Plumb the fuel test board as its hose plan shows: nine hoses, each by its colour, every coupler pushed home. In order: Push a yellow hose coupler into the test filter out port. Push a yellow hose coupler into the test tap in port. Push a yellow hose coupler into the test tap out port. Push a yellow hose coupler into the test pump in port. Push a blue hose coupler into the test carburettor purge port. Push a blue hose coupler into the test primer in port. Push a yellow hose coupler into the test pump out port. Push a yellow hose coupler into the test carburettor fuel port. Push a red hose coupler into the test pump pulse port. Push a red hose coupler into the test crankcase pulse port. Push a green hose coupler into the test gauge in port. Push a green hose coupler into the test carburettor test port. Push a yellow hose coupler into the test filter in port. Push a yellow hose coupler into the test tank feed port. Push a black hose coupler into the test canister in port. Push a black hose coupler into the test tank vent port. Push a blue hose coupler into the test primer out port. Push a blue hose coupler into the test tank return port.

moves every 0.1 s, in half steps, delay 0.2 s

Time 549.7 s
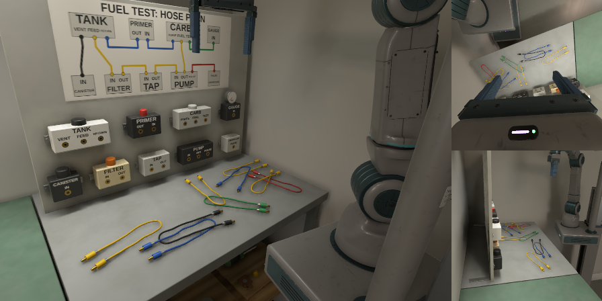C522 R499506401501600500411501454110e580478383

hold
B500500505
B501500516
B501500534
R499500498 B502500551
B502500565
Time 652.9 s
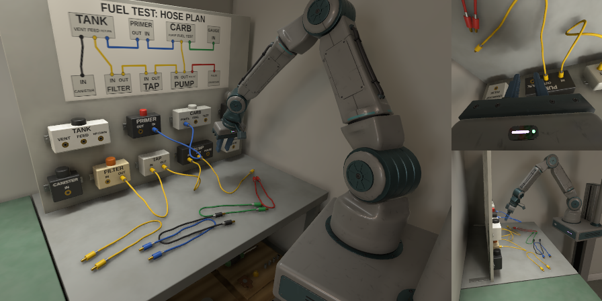C522 R504598492481591537411500455028e562483429

R591528499493568499500e483500493
R581534504493568499500e477508503
R569538517496566500500e472522516
R553548534497564499500e464538531
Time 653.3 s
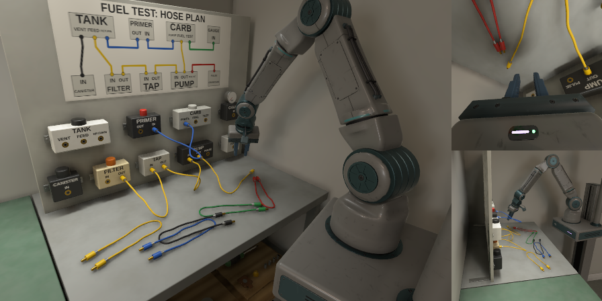C522 R522603494500592538400499500028e558482426

R537556546500564500500e456552547
R522562543500550500500e456556547
R510562524500528500500e462548535
R505546506500510500500e474532520
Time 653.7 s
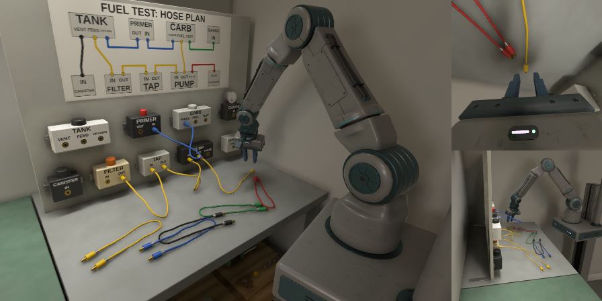C522 R531613501516593533410500544028e551489431

R502522499e487514506
Re496504500
hold
hold
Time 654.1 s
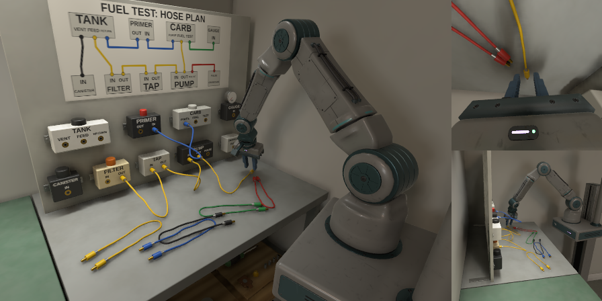C522 R533621503519593532414500551028e546496436

R502508504502500499500
R504518507
R505524511
R505522511
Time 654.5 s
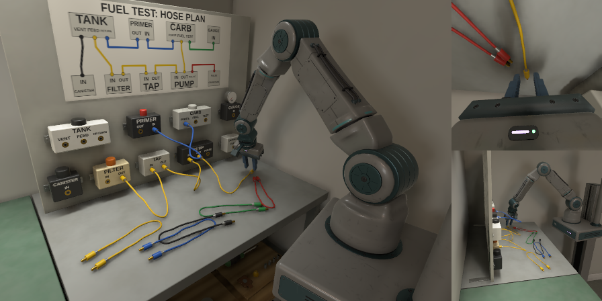C522 R533622503519593532414500551028e545496436

R505518506
R501516502502498499500
R500512500
R500508500
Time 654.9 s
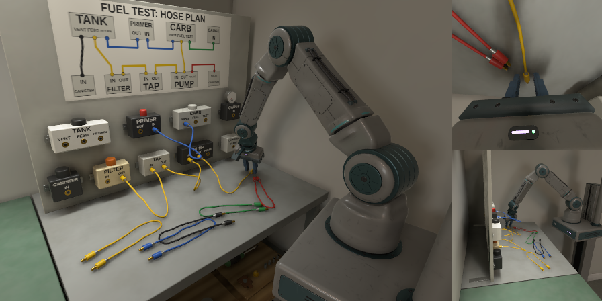C522 R534626505519593532414500551028e544500439

hold
hold
R500500500500500500472
hold
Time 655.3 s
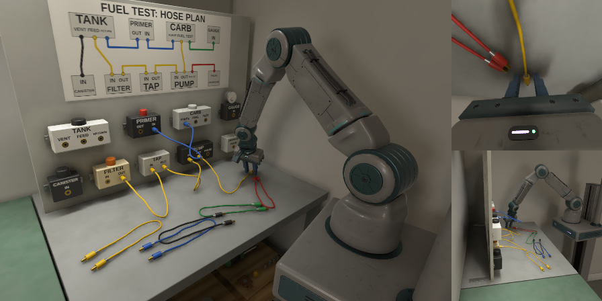C522 R534627505519592533413500550028e542501439

hold
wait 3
R500472500
R499444498
R500418487500492500500e547442469
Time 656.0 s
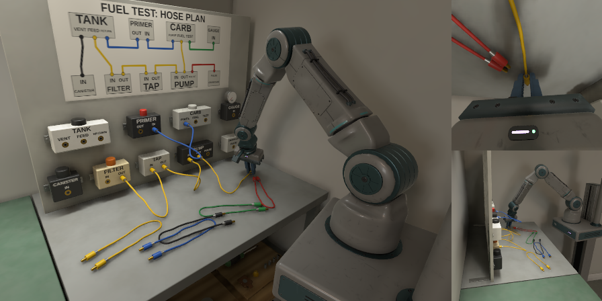C522 R534627505519592533413500550012e542501439

R503410470500480500500
R502402450500464500500
R494402436500450500500
R476412438499440498500
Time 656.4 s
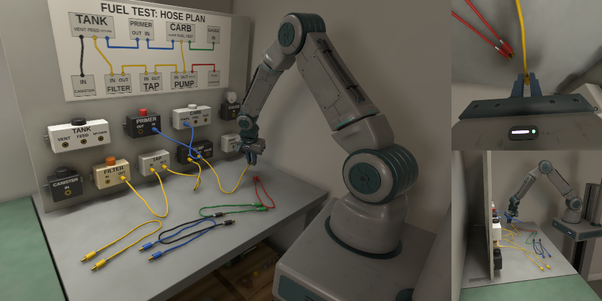C522 R534614502517592534410500545012e550491433

R457428450499434498500
R436444465499432498500
R422450474500430500500
R411444480500432500500
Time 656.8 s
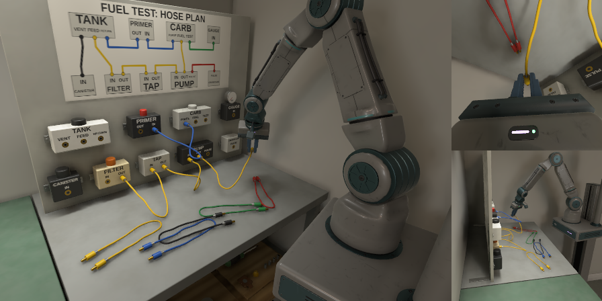C522 R529596491503592539400500507012e562477419

R403434486501434502500
R400424492501442502500
R401420498500452500500e517506521
R404432506500462500500
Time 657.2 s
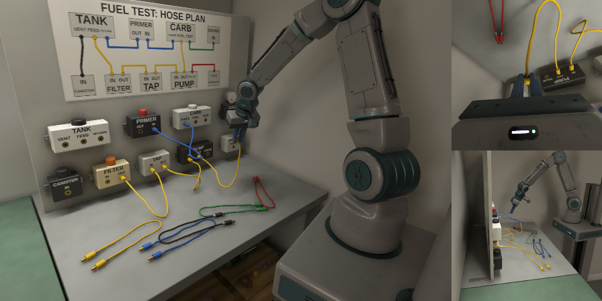C522 R512584486485592536408500461012e570474417

R412450513500472500500
R424480518500482500500
R437502521
R449518523501498502500
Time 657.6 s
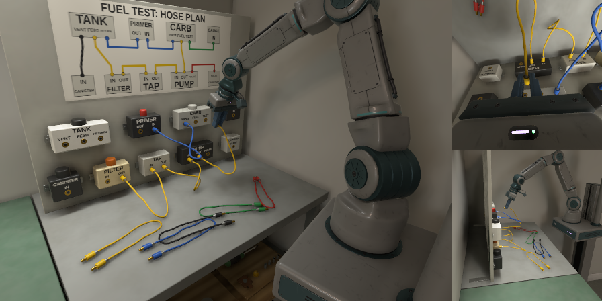C522 R494571487476592530422500437012e570477421

R457520522
R475512513
R491504504500500500500
R500498500
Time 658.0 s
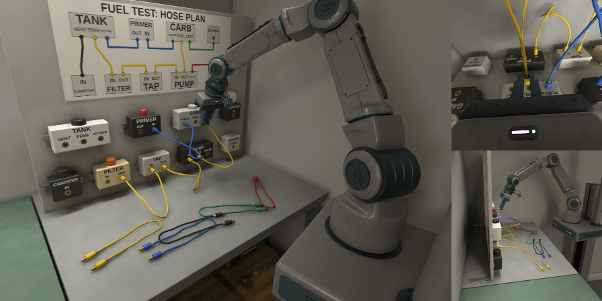C522 R482573491474592530425500434012e564482428

hold
hold
R499500503
R496500504
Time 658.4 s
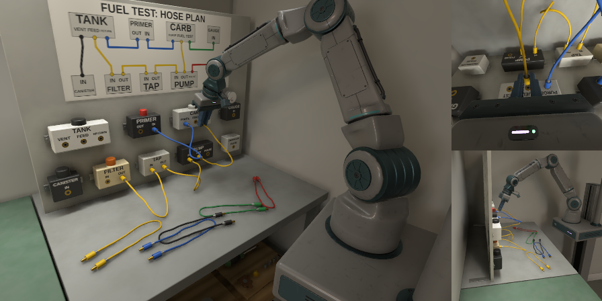C522 R481573492474592530425500434012e563483429

R493500508
R491502509
R493500508
R493498508
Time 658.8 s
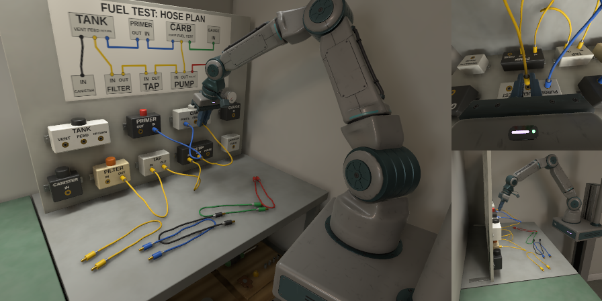C522 R480573493474592529425500434012e562484430

R493498508
R493500508
R492500511
R490500512
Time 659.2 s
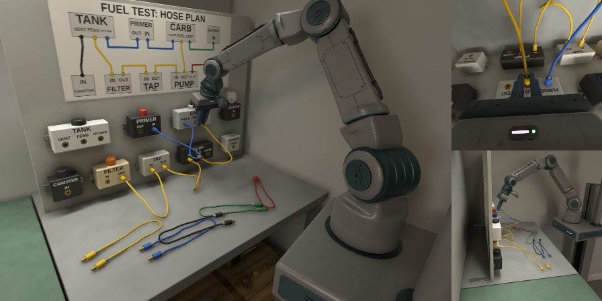C522 R479573494474592530425500434012e561485431

R488500513
R488500513
R486500516
R483502520
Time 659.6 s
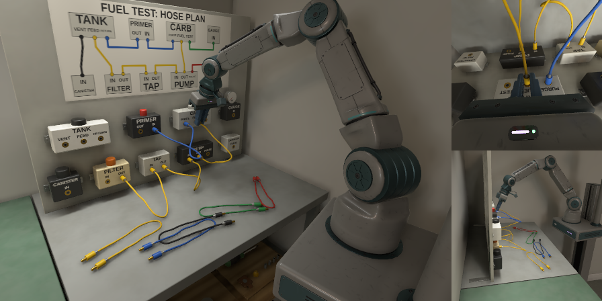C522 R478573495475592529425500434012e560486432

R481502521
R483502520
R497502504501500502500
hold
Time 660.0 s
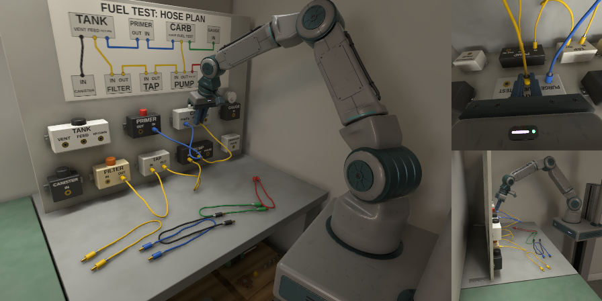C522 R477573496476593528425500434012e559487434

hold
hold
hold
hold
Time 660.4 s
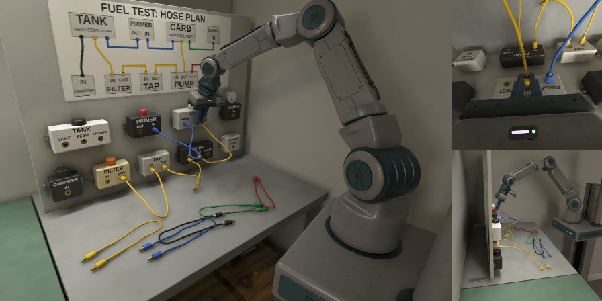C522 R477573496475593528425500434012e559487433

R498502501504500503500
R500502500
hold
R502500499
hold
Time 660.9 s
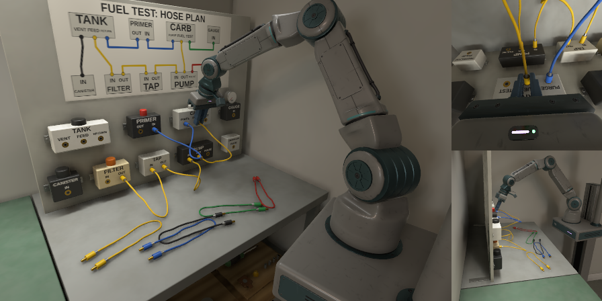C522 R477573496474592530425500434012e560486433

hold
R502500499500500500516
hold
R500500500
hold
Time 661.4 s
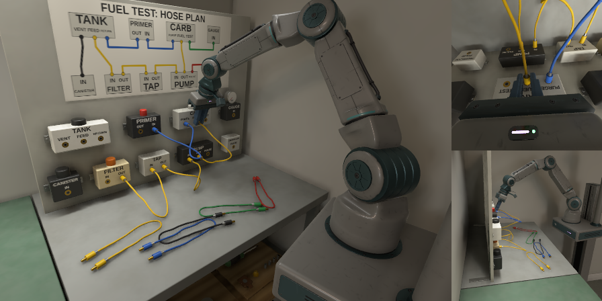C522 R477573496474592530425500434028e560486433

R504488494
R515468481
R529450468
R538442456
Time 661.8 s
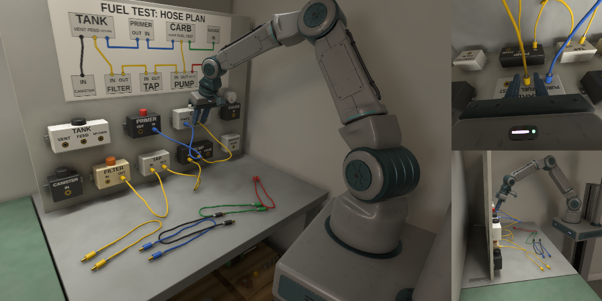C522 R478572496474592530425500434028e560486432

R556454452500506500500
R578478450497514499500
R596516459496526497500
R599556479494536496500
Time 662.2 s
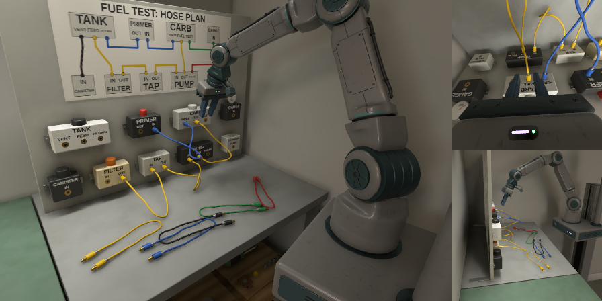C522 R487562487475592531423500436028e567478422

R596588490490540494497
R589600486486538494500
R585602477486534494500
R580604473487532496500e495512525
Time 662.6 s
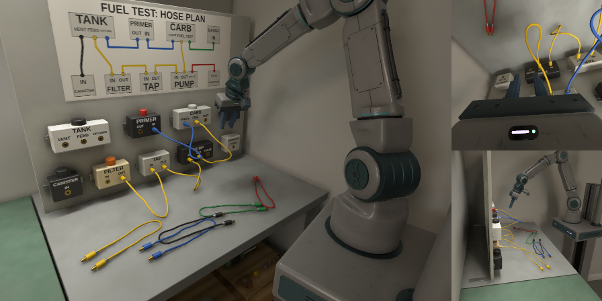C522 R506574483485594531410500456025e572473414

R575608480494532496500e486516530
R570612492502532499500
R559602497509528500500
R543582501512522501500
